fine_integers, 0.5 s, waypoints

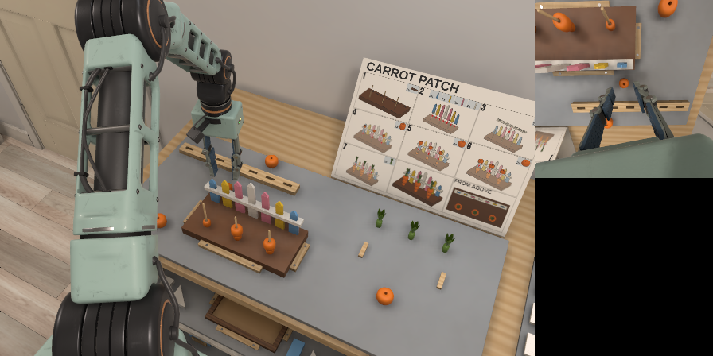R 548 214 93, -2 -1 -100, -24 97 0, 42. Base. Camera -93 -262 912, 59 33 -73, 46 -89 -3
54813,21441,9298,3721,-30992,76,4245,0,0,0

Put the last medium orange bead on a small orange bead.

54946,21364,3488,3930,-31090,-26,4245,1,-3,-1
